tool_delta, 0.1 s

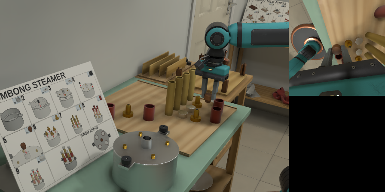R 276 549 1350, 1 100 1, -85 0 52, 28. Camera 1514, 3 39 92, 100 -7 0

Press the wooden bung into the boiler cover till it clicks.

R579504490500501501472
